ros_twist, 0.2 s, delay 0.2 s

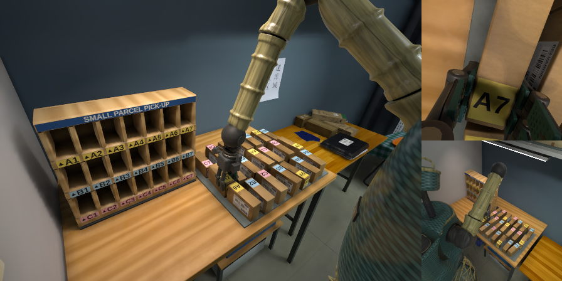R 598 -128 67, 6 -2 -100, -36 -93 0, 43. Base. Camera 272 433 649, 51 -69 -51, -79 -61 4

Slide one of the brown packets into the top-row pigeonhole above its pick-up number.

twist: {linear: {x: -0.003, y: 0.002, z: 0.088}, angular: {x: 0.00, y: 0.00, z: 0.00}}
gripper: {position: 0.041}
cmd_vel: {linear: {x: 0.000, y: 0.000}, angular: {z: 0.00}}
